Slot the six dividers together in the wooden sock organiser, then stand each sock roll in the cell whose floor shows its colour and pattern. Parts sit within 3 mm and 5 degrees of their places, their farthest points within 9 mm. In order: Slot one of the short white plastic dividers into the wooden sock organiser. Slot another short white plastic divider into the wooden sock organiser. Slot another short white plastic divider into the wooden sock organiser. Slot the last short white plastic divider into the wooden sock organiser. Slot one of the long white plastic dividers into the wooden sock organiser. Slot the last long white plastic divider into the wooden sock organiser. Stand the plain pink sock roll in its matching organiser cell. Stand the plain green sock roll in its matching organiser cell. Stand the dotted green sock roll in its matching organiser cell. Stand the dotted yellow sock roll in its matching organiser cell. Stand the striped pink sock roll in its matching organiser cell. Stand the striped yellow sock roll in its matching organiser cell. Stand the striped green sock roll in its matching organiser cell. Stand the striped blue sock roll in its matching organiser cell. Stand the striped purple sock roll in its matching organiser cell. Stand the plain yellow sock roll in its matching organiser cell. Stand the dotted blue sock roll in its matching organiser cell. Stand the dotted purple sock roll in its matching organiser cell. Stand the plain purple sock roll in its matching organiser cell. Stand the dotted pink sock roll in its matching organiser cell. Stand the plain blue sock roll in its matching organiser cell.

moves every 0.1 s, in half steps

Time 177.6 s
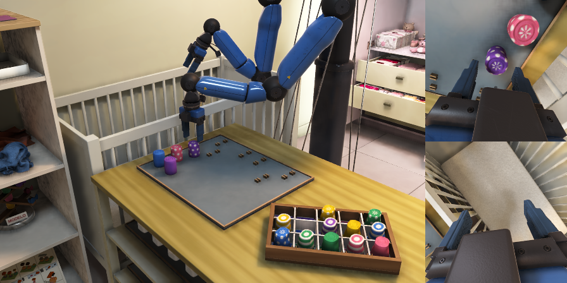C525 R465636723448585503480484597094e552643718 L474679626500600500421500562062e554627623

hold
hold
hold
L500518500
L500538500
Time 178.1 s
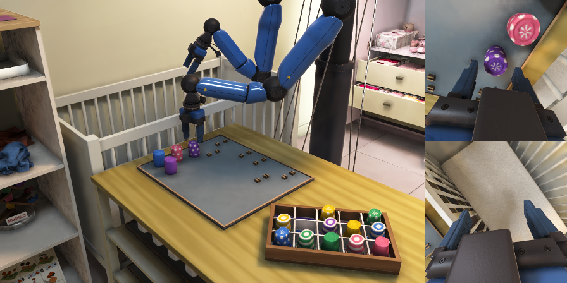C525 R466636723448585503480484597094e552643718 L474681626500600500421500562062e554627623

L500540500
L500532500500500500469
L500518500
L500506500
hold
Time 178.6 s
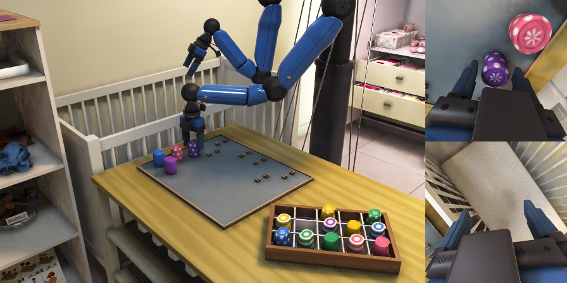C525 R465636723448585503480484597094e552643718 L474689626500600500421500562062e554627623

hold
hold
hold
hold
hold
L500486500
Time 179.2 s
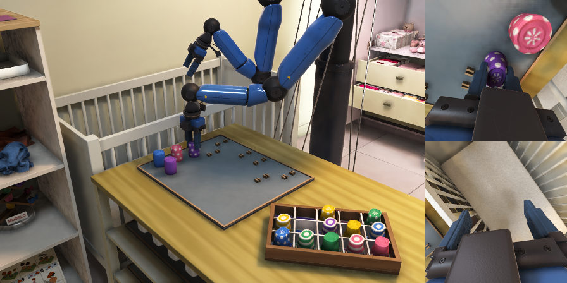C525 R466636723448585503480484597094e552643718 L474689626500600500421500562031e554627623

L503470497
L512450484
L523438465
L536446441
L551466422
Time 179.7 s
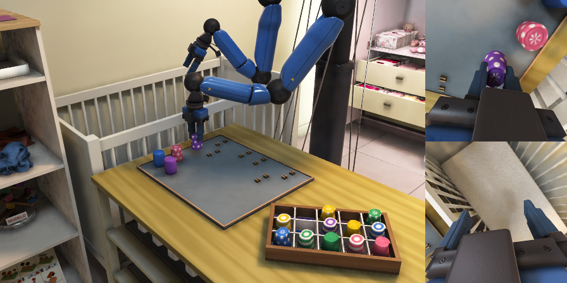C525 R465636723448585503480484597094e552643718 L478677621499600500421499562031e559630620

L557482412
L559492410
L557498412
L556500410
L557500409
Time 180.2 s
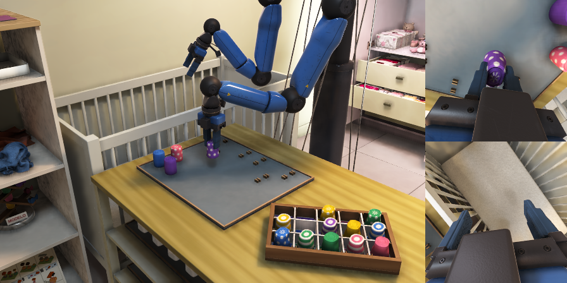C525 R466636723448585503480484597094e552643718 L494673596499600501421499562031e570636612

L559500410
L557500412
L557500412
L556500410
L559500410
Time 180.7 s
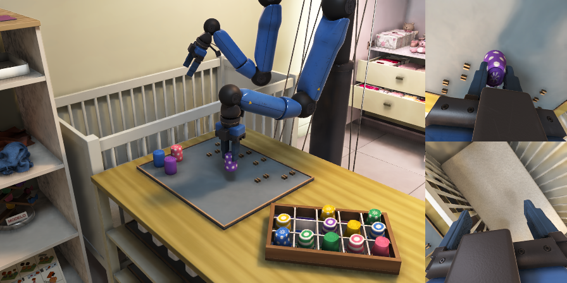C525 R466636723448585503480484597094e552643718 L511673568499600501421499562031e578638605

L559500410
L556500410
L556498410
L557498412499500499500
L557500412
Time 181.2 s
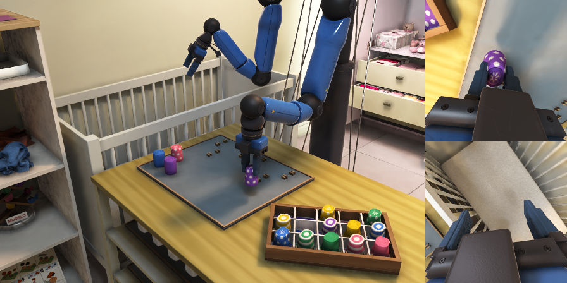C525 R466636723448585503480484597094e552643718 L527673543500600501421499562031e582637597

L556500410
L557500412
L557500412
L553504416
L548508425
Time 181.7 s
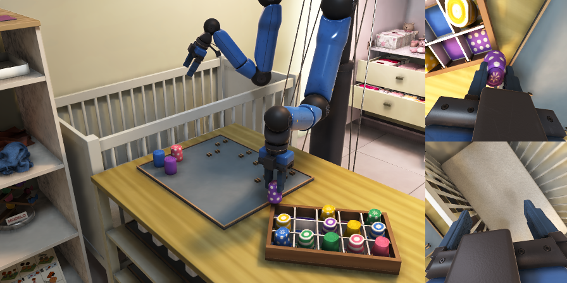C525 R466636723448585503480484597094e552643718 L543674519500600501421499562031e584633585

L534510447
L517512472
L506508490
hold
hold
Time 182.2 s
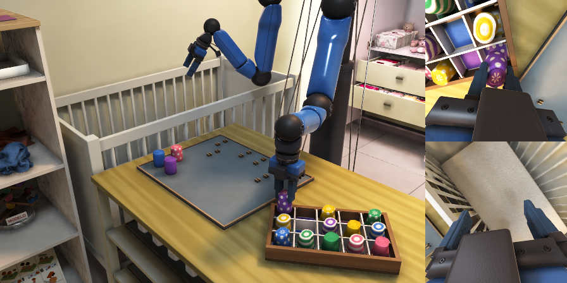C525 R466636723448585503480484597094e552643718 L548677511500600500421500562031e585631580

hold
hold
L500514500
L501528499
L500536500
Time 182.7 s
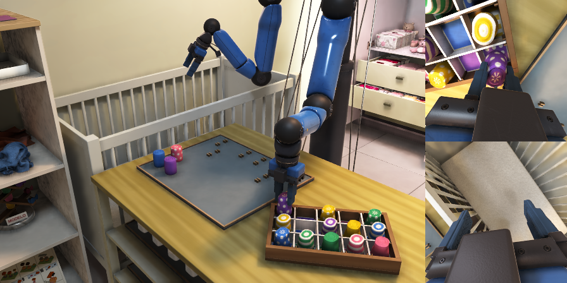C525 R466636723448585503480484597094e552643718 L548680510500600500421500562031e585631580

L500540500
L500532500
L501518501500500500513
L501508501
L500504500
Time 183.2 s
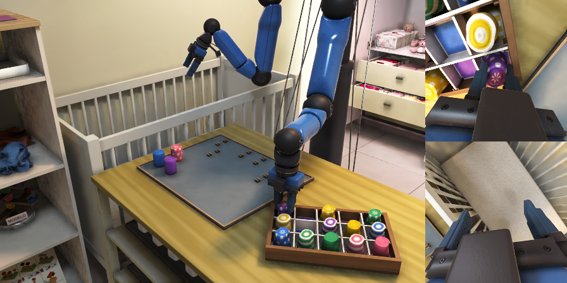C525 R466636723448585503480484597094e552643718 L548687510500600500421500562031e585632581

hold
hold
hold
hold
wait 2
L500486500
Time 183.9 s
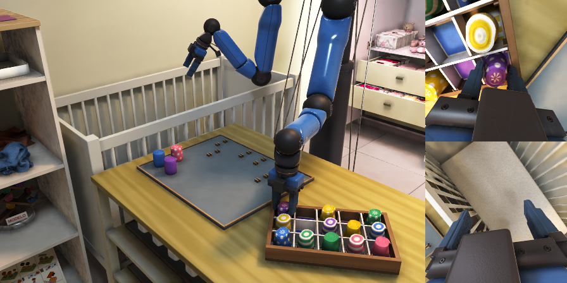C525 R466636723448585503480484597094e552643718 L548687510500600500421500562044e585632581

L500472500
L499456501
L495446506
L474456523499504501500
L451472542499508501518
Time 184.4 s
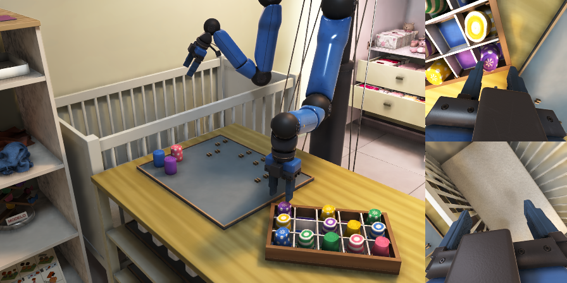C525 R466636723448585503480484597094e552643718 L545676513499600500422500563044e584632581

L434488559499512501500
L423496565499516501500
L422500567497518503500
L422500567497520503500
L422500567497518503500
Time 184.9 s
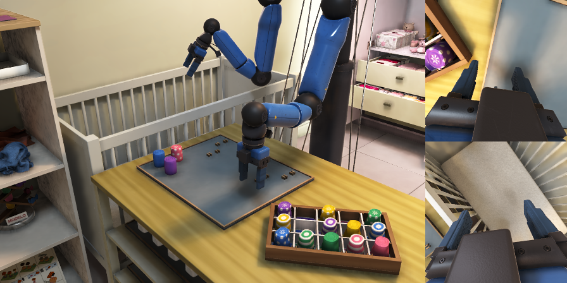C525 R465636723448585503480484597094e552643718 L523675532497600497434500575062e578634590

L422498567497518503500
L423500568499518504500
L422500567499518504500
L422498567499518504500
L422498567499518504500
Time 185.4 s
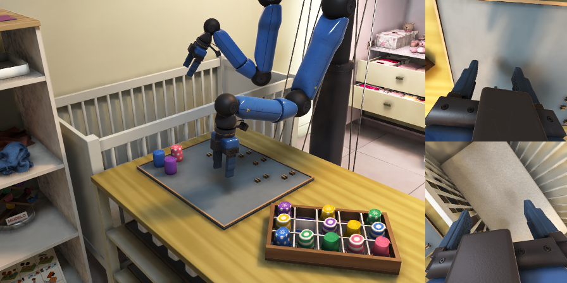C525 R466636723448585503480484597094e552643718 L501674551494600496448500586062e571633596

L422500567499518504500
L420500568499518504500
L420500568499518504500
L422498567499518504500
L422498567499518504500
